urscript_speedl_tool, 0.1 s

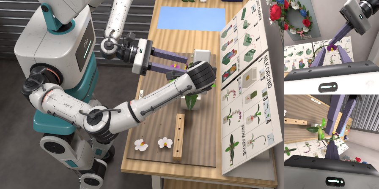R 150 786 795, 12 64 76, 10 -77 64, 0. L 95 786 807, 96 24 -15, -15 1 -99, 53. Base. Camera 1149, -4 75 66, 100 6 0

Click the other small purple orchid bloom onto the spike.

speedl(in_tool([-0.035, 0.004, 0.007, 0.00, 0.00, 0.00]), a=5) # right
rq_move(255) # right
speedl(in_tool([-0.061, -0.039, -0.121, 0.05, -0.26, -0.13]), a=5) # left
rq_move(150) # left
set_base([0.000, 0.000, 0.00])
